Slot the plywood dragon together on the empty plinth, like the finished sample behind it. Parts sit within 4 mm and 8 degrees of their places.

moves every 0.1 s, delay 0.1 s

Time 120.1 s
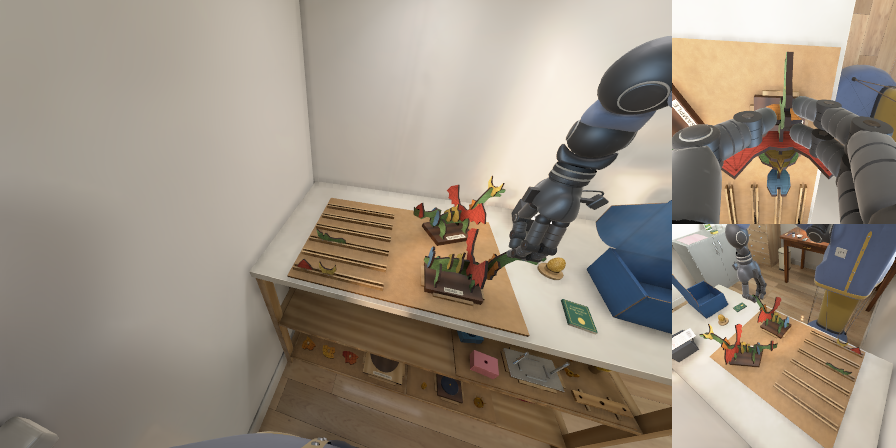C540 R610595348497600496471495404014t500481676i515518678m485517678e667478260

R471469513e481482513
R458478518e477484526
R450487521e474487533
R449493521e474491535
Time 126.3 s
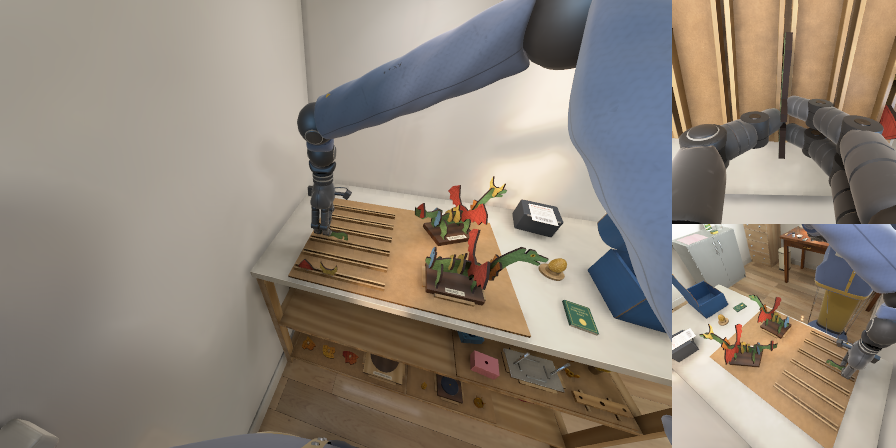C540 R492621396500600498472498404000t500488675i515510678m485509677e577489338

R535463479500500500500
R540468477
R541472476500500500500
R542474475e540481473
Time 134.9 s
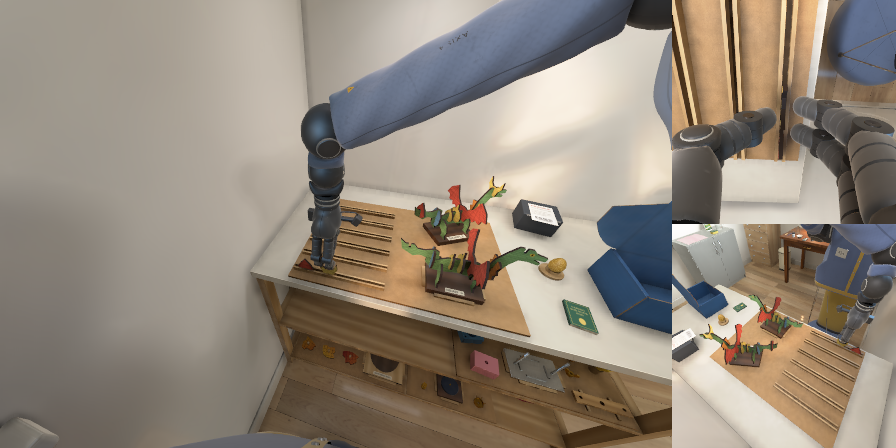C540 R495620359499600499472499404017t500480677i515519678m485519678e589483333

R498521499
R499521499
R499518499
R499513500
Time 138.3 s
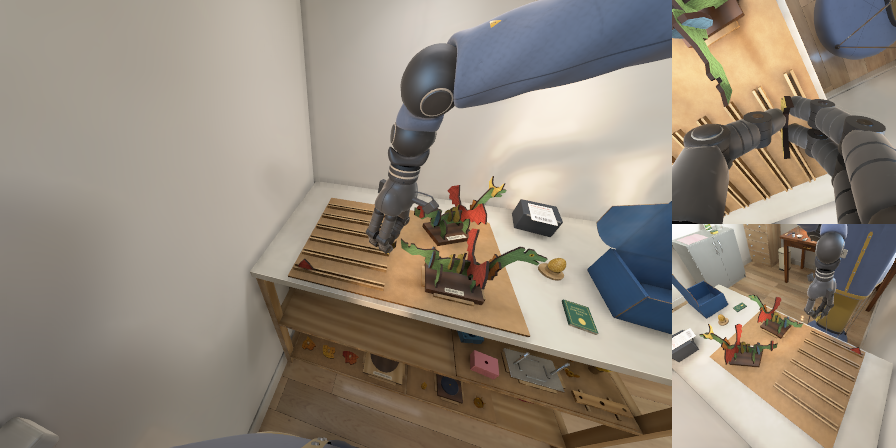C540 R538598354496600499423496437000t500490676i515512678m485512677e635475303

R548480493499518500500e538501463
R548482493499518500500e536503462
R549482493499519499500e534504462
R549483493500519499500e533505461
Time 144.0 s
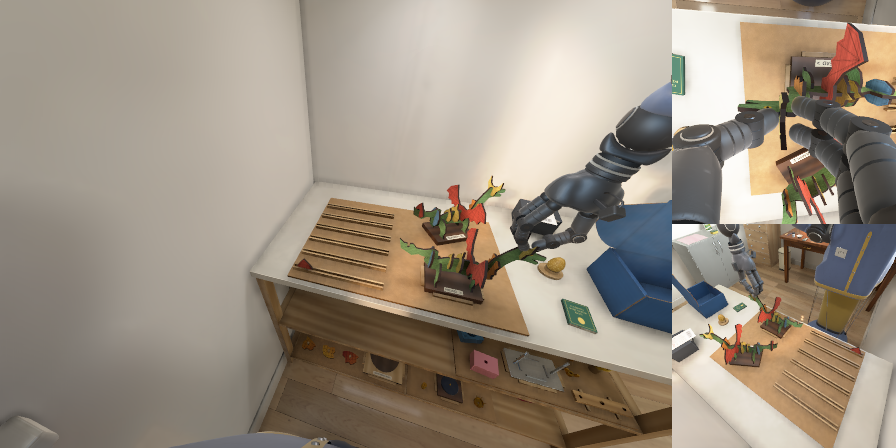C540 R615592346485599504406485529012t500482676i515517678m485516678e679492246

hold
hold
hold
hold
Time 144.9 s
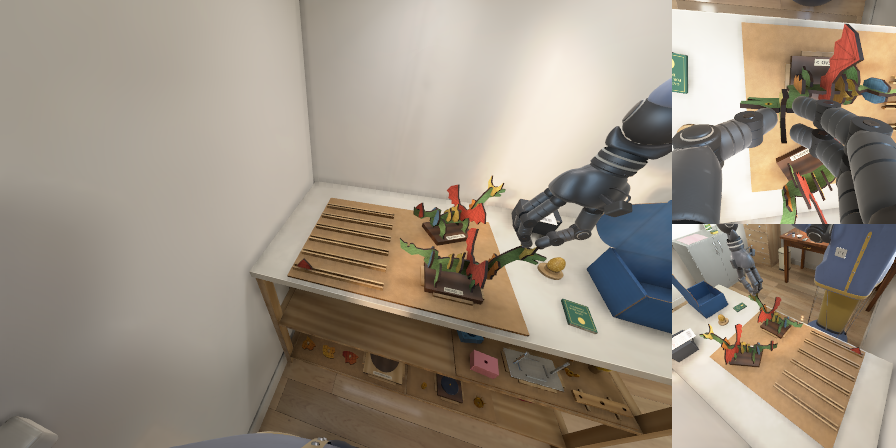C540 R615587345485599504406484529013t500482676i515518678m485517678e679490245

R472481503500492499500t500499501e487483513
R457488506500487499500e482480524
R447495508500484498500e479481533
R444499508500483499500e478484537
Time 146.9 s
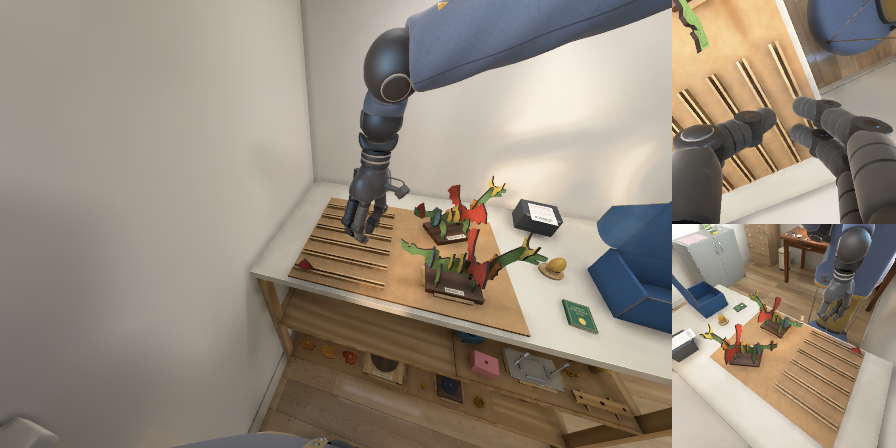C540 R513597360496600496434495425014t500481677i515518678m485517678e605468316

R447517507502483500500e451507526
R448518507502483500500e451509524
R450521507502483500500e451511522
R453523506502483500500e453513520
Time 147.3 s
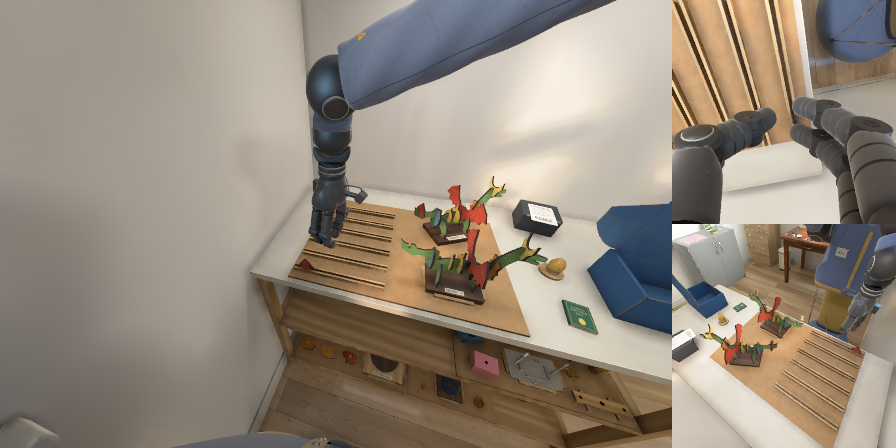C540 R495603362498600497451496413014t500481677i515518678m485517678e588470324

R460524505502486500500e460515518
R470524504501490500500e470516515
R483521502501494501500e483514512
R494516500
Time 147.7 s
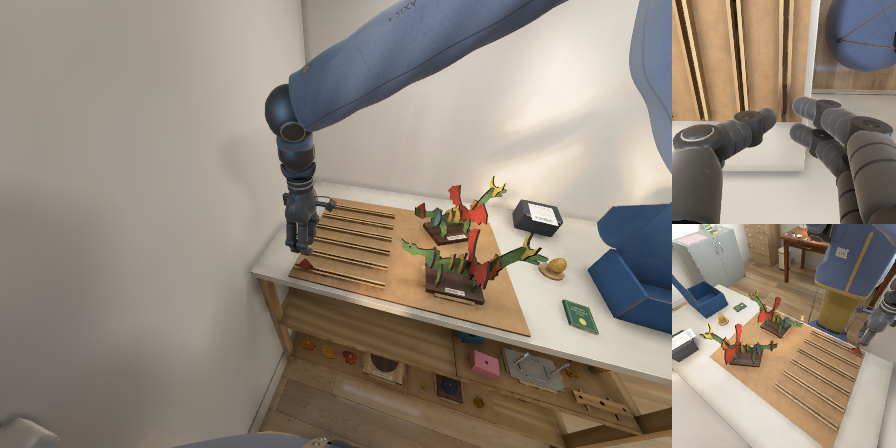C540 R477615365500600498471498404014t500481677i515518678m485517678e569476332

R500508499
hold
R499499499
R499499499
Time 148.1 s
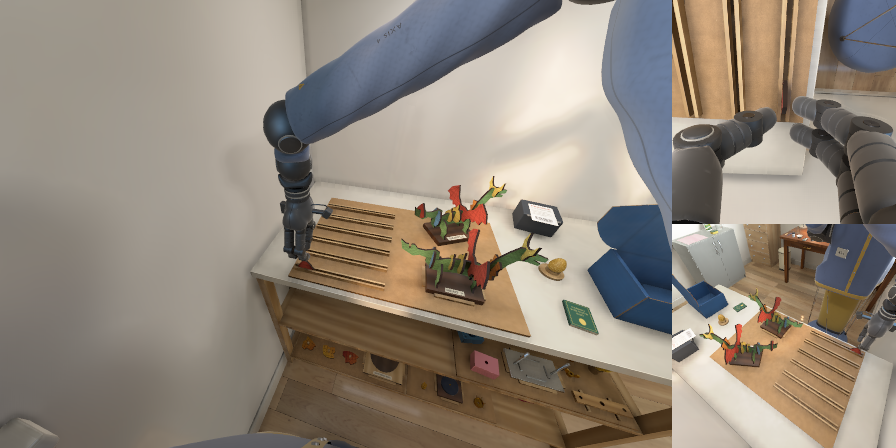C540 R477618365499600499472498404014t500481677i515518678m485517678e569478333

R499500499t500497500i500503500m500503501
R499504499
R499511499500501499500
R499518499m500501500
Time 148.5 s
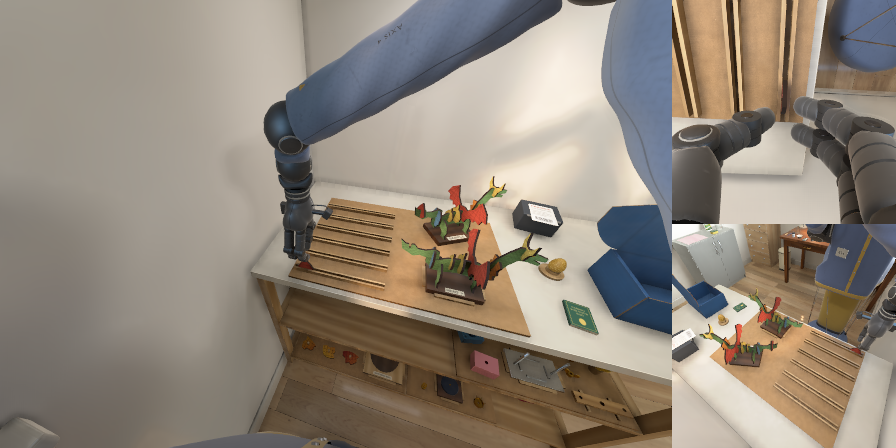C540 R477620365499600499472498404019t500478677i515520678m485520678e568479334

R498521499
R499521498500501500500
R499518499
R499514498e497509505
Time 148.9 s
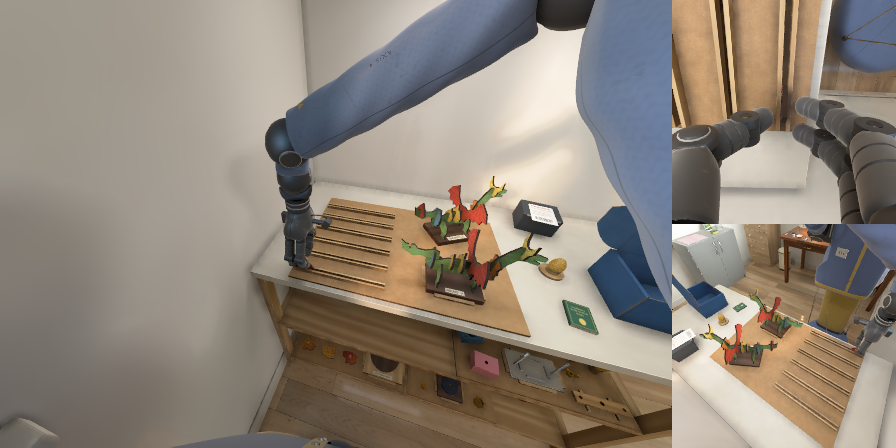C540 R477628365499600499471498404020t500478677i515520678m485520678e567485338

R499509499
hold
hold
hold
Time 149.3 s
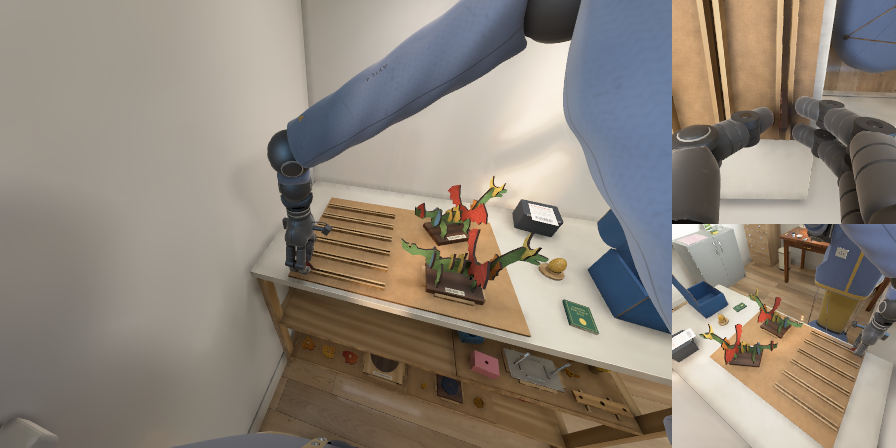C540 R476632364499600499471498404020t500478677i515520678m485520678e566486338

Rt500506500i500494500m500494500
hold
Rt500506500i500494500m500494500
Rt500506500i500494500m500494500
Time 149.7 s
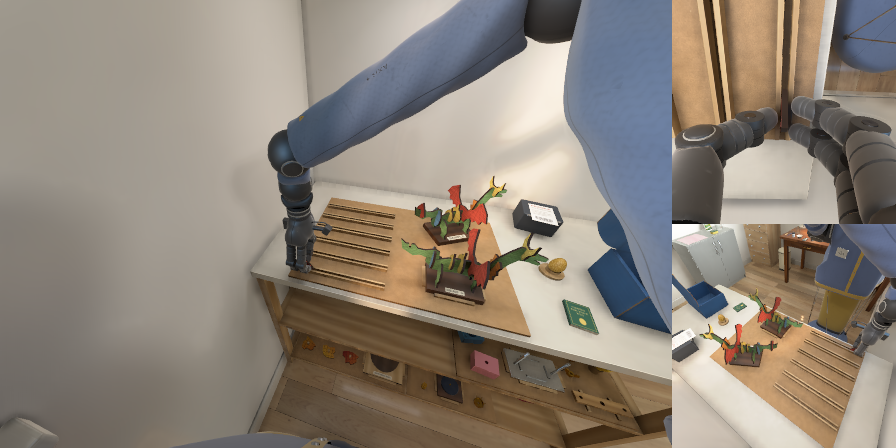C540 R476632364499600499471498404009t500484677i515515678m485515678e566486338

Rt500506500i500494500m500494500
Rt500506500i500494500m500494500
R499495499t500506497i500495498m500495498
R499487499t500517491i500487493m500487493
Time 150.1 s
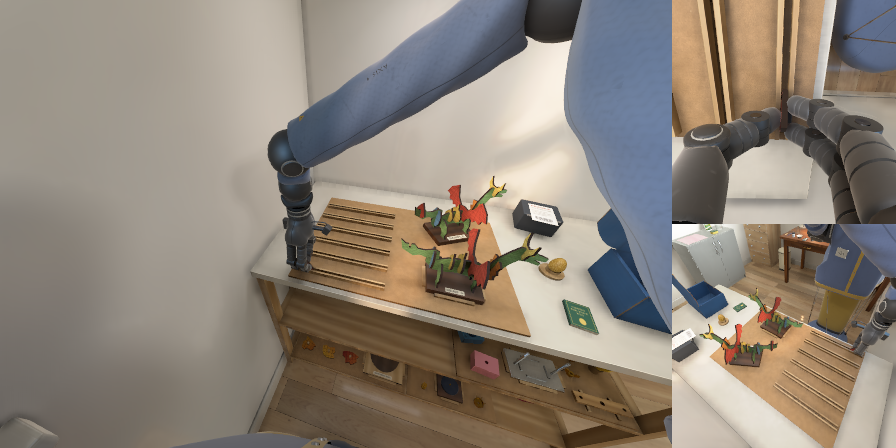C540 R476631364499600499471498404002t500487678i515512679m485511679e566486338

R500474499500502500500t500527484i500479489m500479489
R501462499501507500500t500530483i500477488m500477488
R502456498501513500500m500476488e511478485
R505455499501517499500
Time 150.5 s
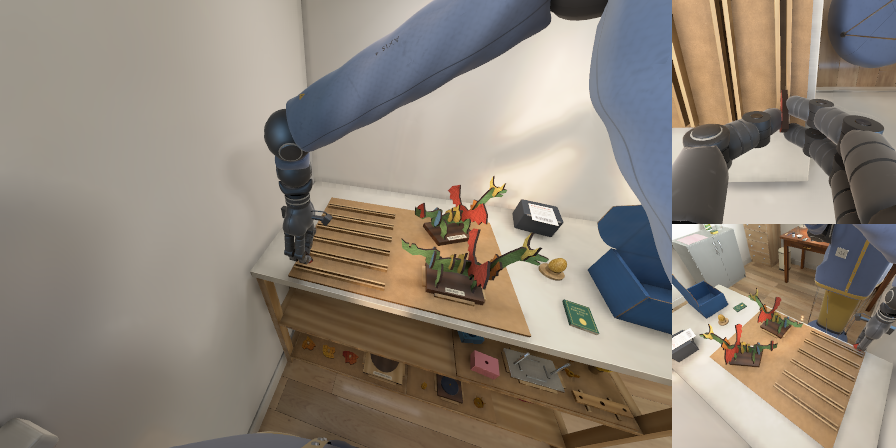C540 R477617364499600500461499408000t500489676i515511678m485511678e570478333

R509456499500518499500
R513458499500519499500
R518461499501519499500e522483484
R522464498501519499500e523483482
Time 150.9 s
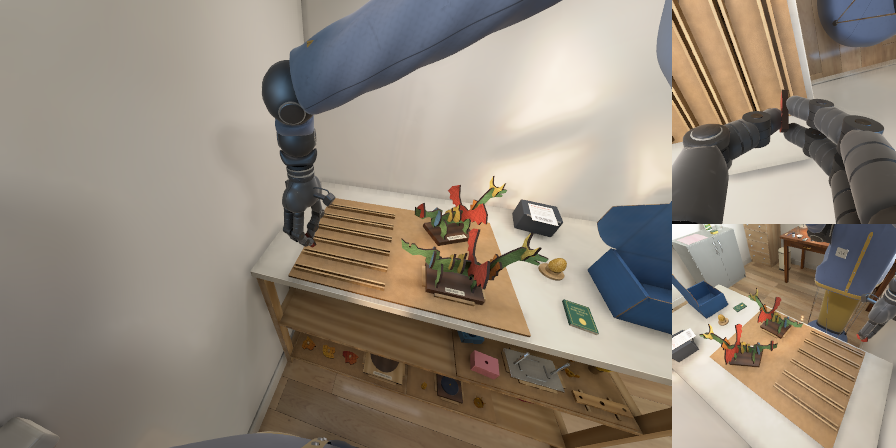C540 R483600364500600501438501421000t500489676i515511678m485511678e578470326

R527467498501519499500e526485482
R530470499500519499500e528488483
R534474499500519499500
R537479499500518499500
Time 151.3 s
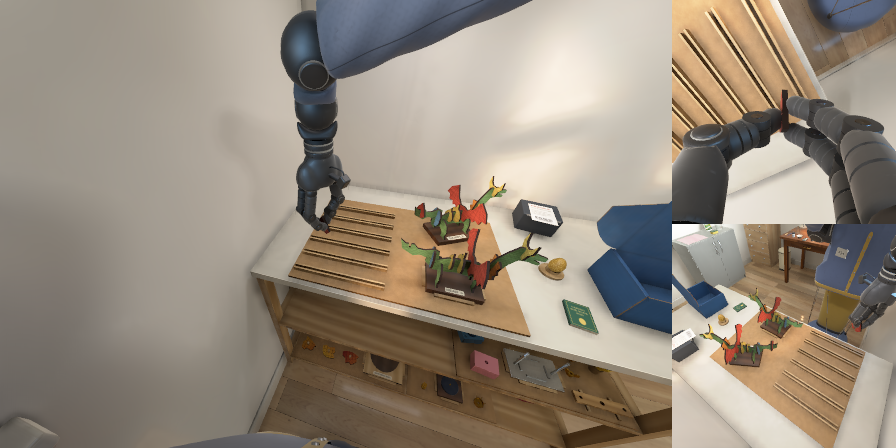C540 R494589364500600502421502439000t500489676i515511678m485511678e587465321

R539483498500518498500
R539487498500519498500e529497485
R540491499500519498500e529498486
R541495499500519498500e530501487
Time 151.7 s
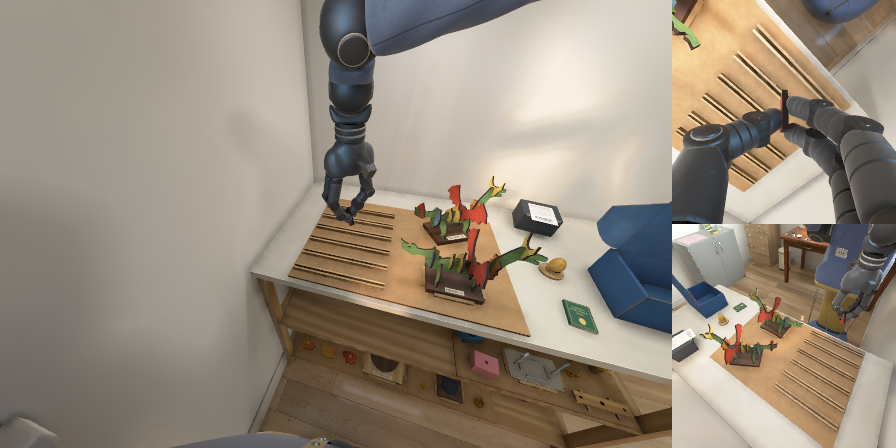C540 R513582364502600502406503465000t500489676i515511678m485511678e604463312

R542498499500519498500e531504488
R542501499500519498500e530506488
R541504499500519498500e529508490
R540507499500519498500e529510491
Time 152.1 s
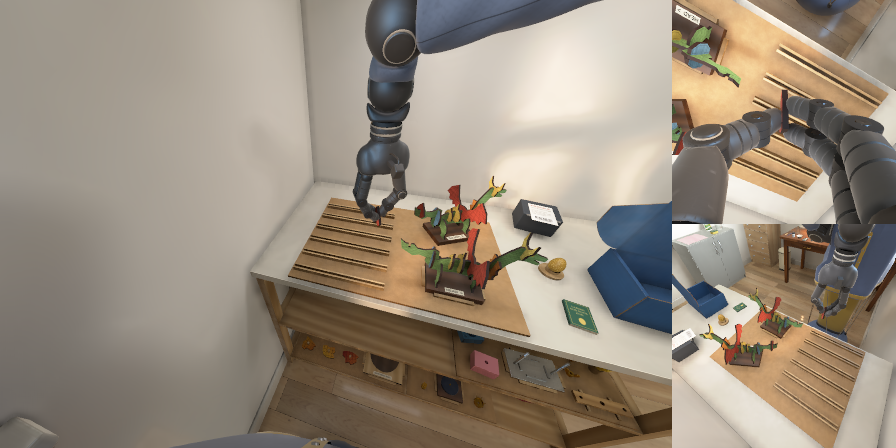C540 R528582364504600501401504489000t500489676i515511678m485511678e614464308

R539511499500518499500e528512492
R538516498500518498500e527514494
R532520498500517498500e522516499
R524523499500515499500e517518503
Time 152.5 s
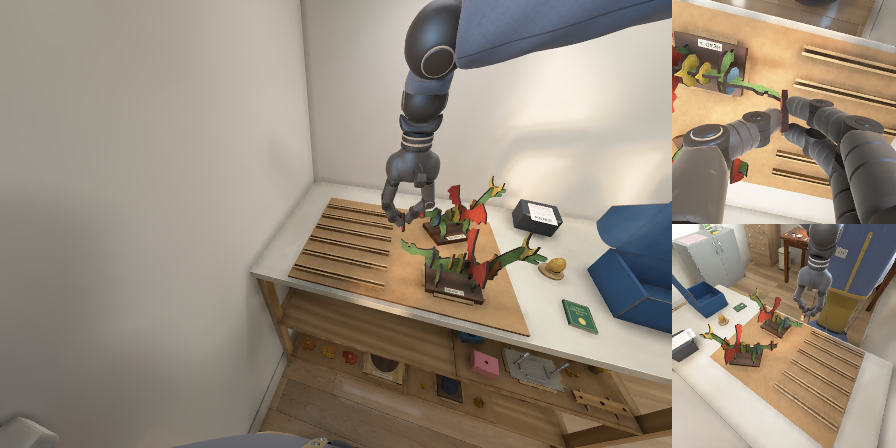C540 R547590364506600500402506518000t500489676i515511678m485511678e628471304

R514522500500510499500e512515505
R506518499500505499500e506512506
R501512499
hold
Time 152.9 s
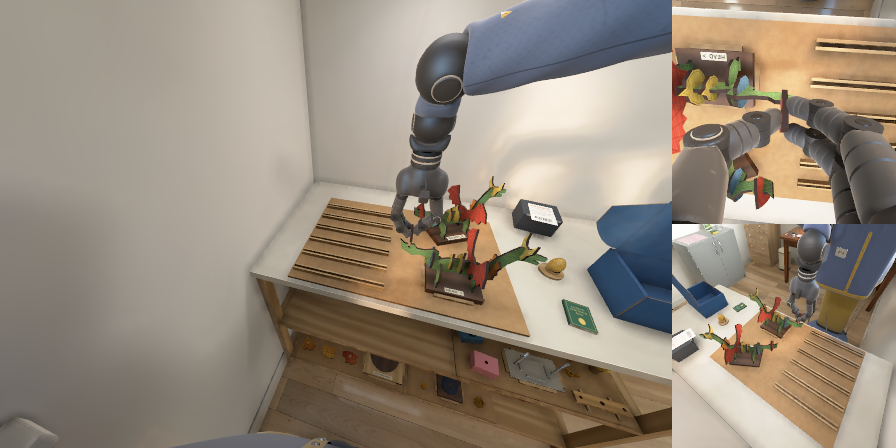C540 R551598364506600499404506528000t500489676i515511678m485511678e631475306

hold
hold
hold
hold
R499501499500500503500
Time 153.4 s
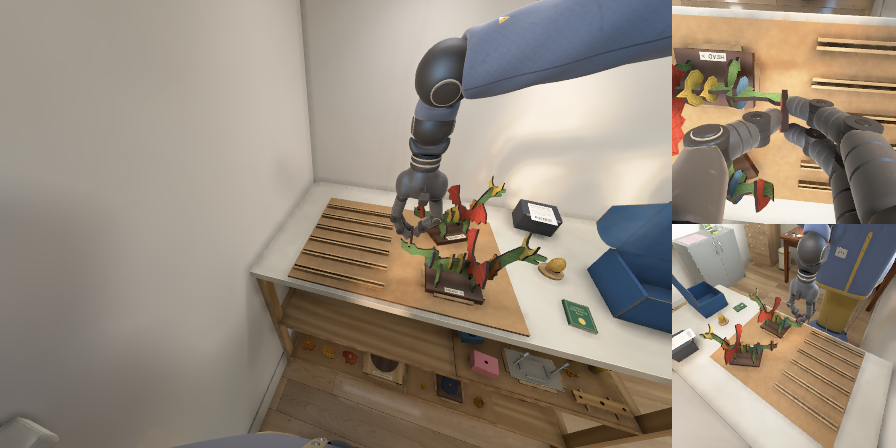C540 R551598364507600499404507528000t500489676i515511678m485511678e631475306

R500504498501500505500
R501505498501500505500
R500504499
R498504500
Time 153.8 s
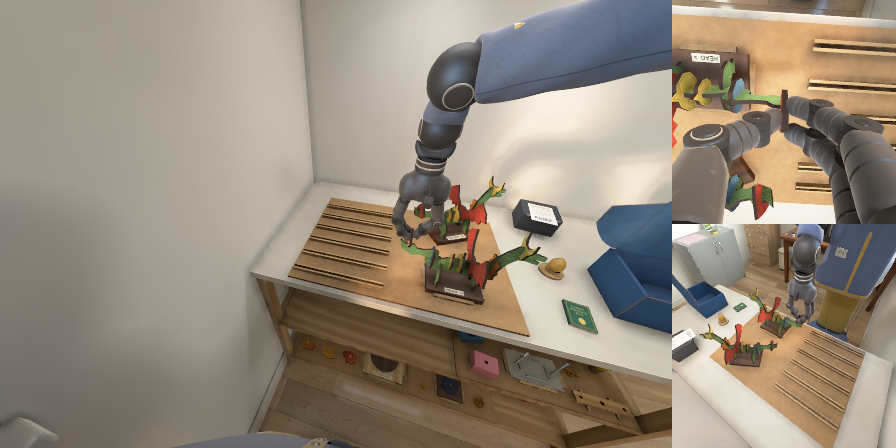C540 R551600363501600500404501528000t500489676i515511678m485511678e636479305

R498504500
R499504499
R500503499
R500504499
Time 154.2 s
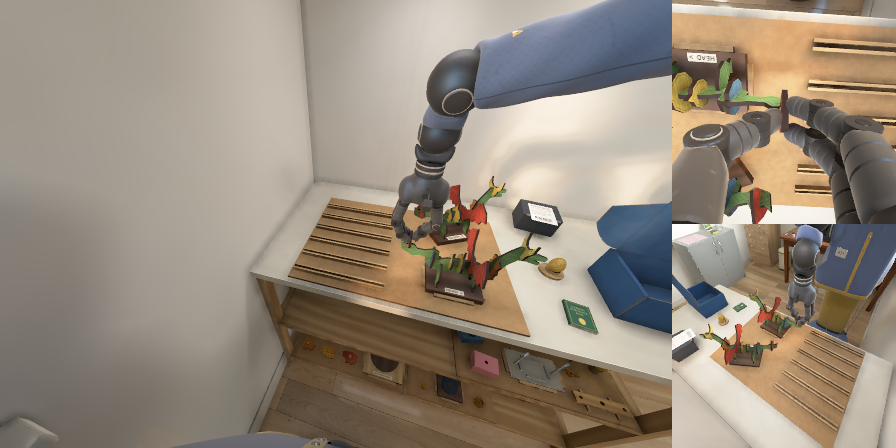C540 R551602363501600500404501528000t500489676i515511678m485511678e637480306

R499504499
R499504499
R499504499
R499504499
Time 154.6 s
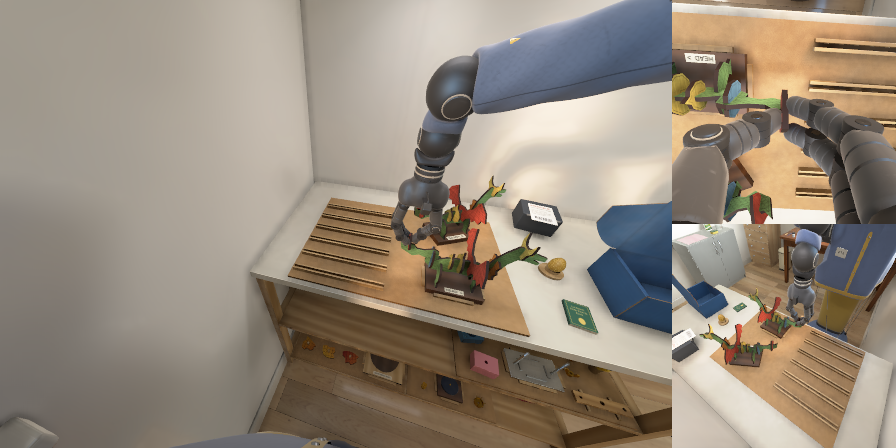C540 R552604363501600500404501528000t500489676i515511678m485511678e637481306

R499503500
R499502500
hold
hold
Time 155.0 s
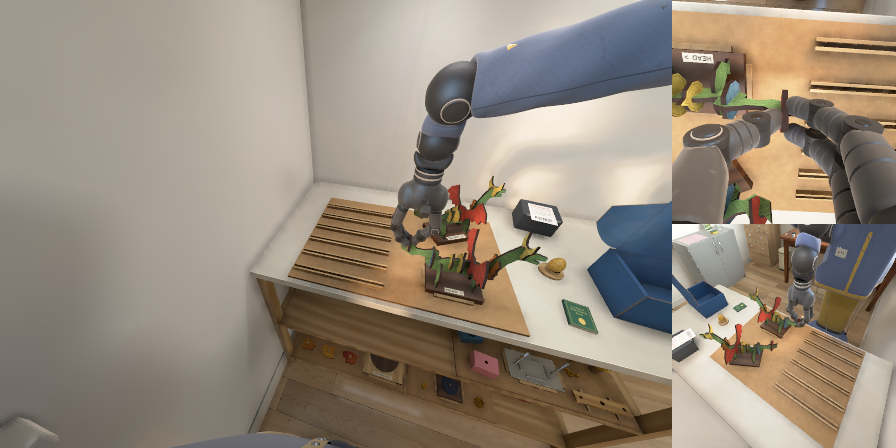C540 R552606364501600500404501528000t500489676i515511678m485511678e637483307

R499499499
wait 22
Rt500525487i500479490m500478489
Rt500512495i500490496m500490496
Rt500499500i500501500m500501500
Rt500498500i500502500m500502500
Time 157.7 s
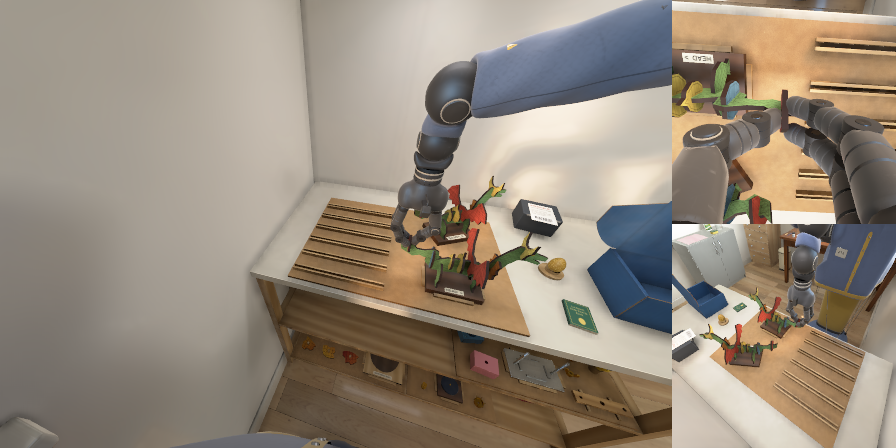C540 R552606363501600500404501528000t500488676i515511678m485511678e637483307

Rt500497500i500503500m500503500
Rt500497500i500503500m500503500
Rt500495500i500505500m500505500
Rt500494500i500503500
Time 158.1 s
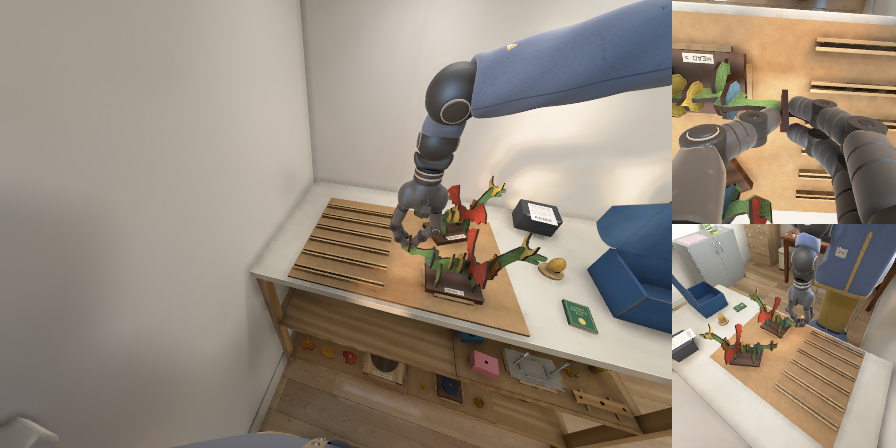C540 R552606363501600500404501528008t500485677i515515678m485515678e637483307

Rm500502500
Rt500499500
hold
hold
R498489499t500495500i500506500m500506500
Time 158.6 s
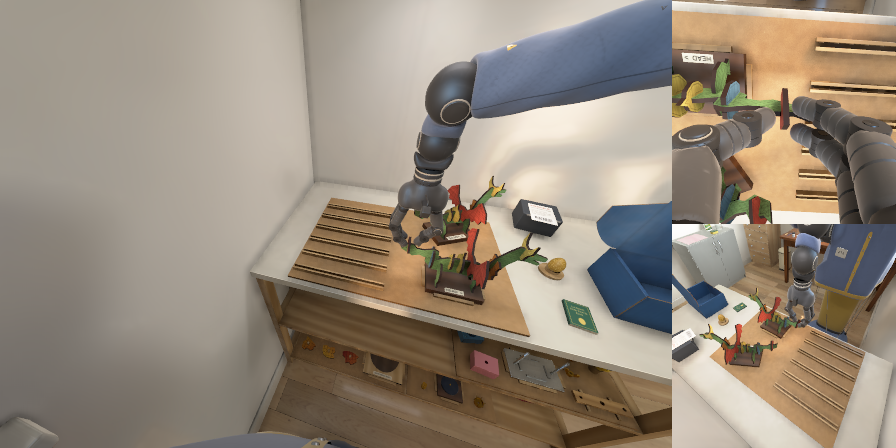C540 R552606363501600500404501528015t500480677i515517678m485518678e637483307

R498479499t500486500i500515500m500514500
R498467499t500481500i500520500m500520500
R498460498e497481485
R496457492e497478482
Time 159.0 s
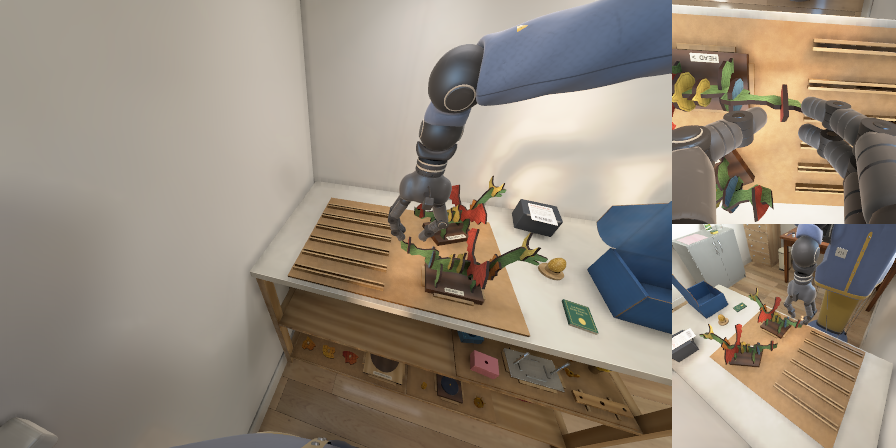C540 R551596363501600500404501528046t500465677i515533679m485533679e637477302

R494461482t500497500e499480481
R491468471e503484481
R489474465e504486481
R489480464
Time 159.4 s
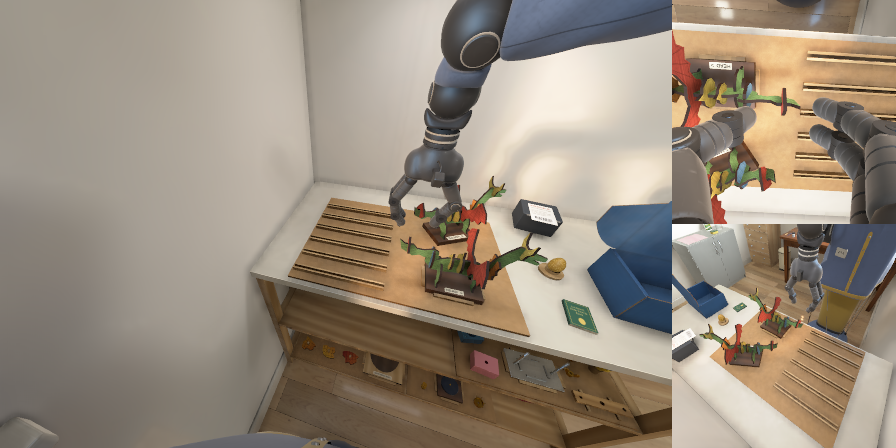C540 R549581355501600501404501528056t500460677i515538678m485539679e637469294

R490483467
R492487475
R494490484
R496494492
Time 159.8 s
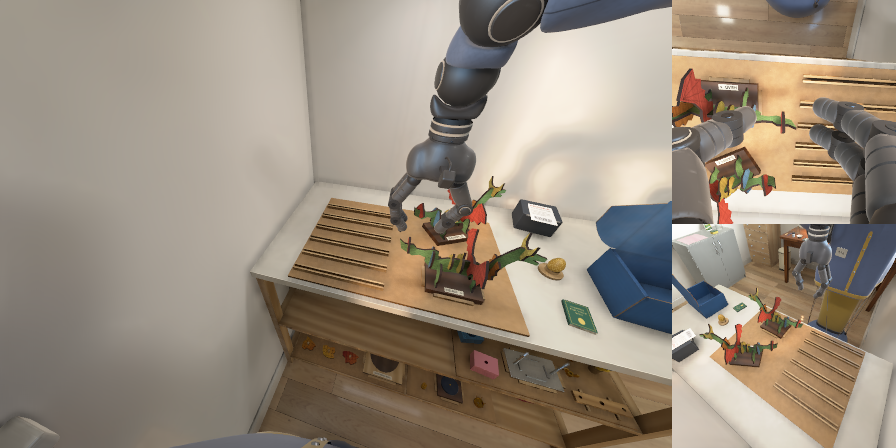C540 R546575343501600501404501528056t500460677i515538678m485539679e639466289

hold
hold
hold
hold
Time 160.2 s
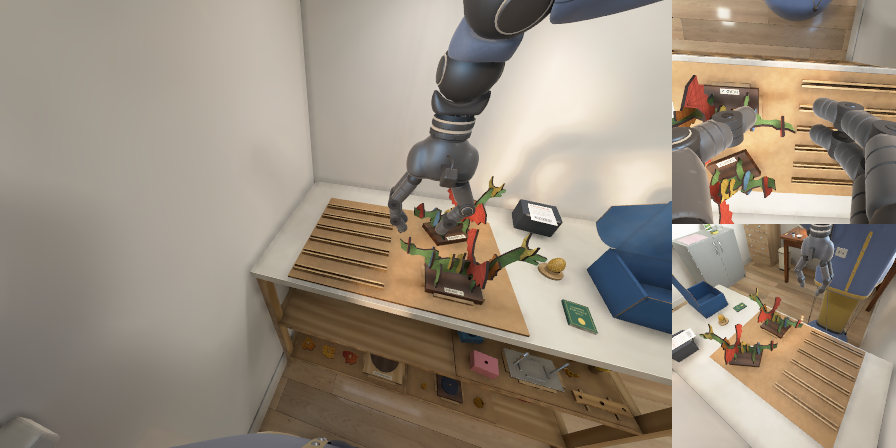C540 R546574342501600500404501528056t500460677i515538678m485539679e639465288

hold
R498499499
hold
hold
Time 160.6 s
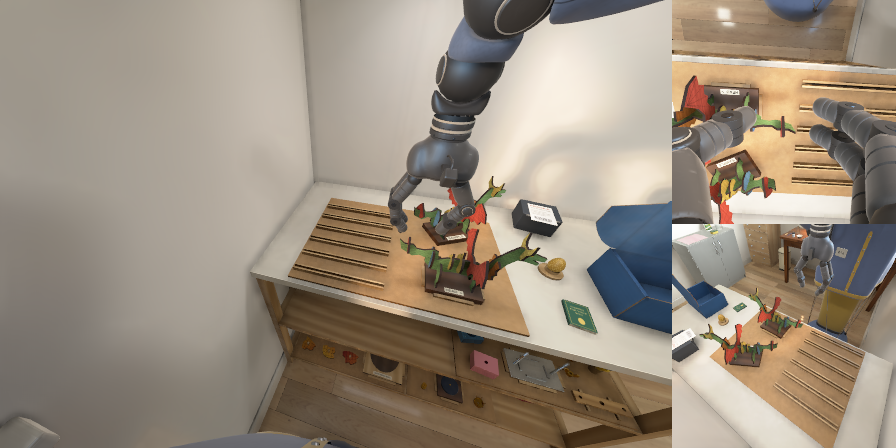C540 R546574342501600500404501528056t500460677i515538678m485539679e639465288

hold
hold
hold
hold
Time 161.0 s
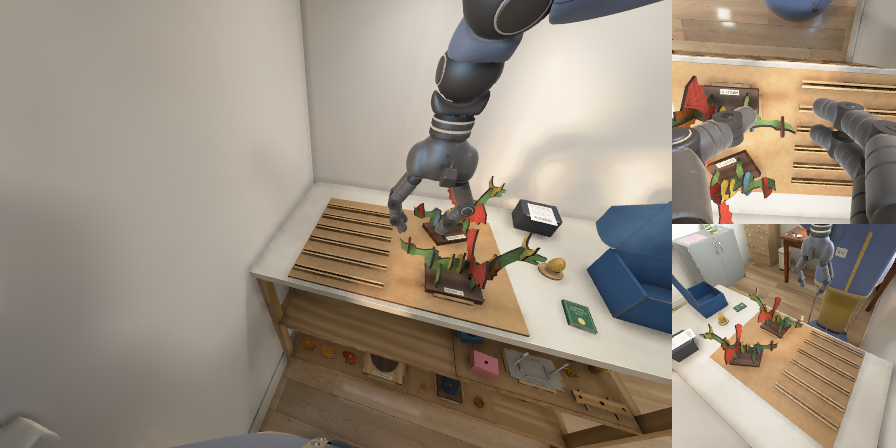C540 R545574342501600500404501528056t500460677i515538678m485539679e639465288

done
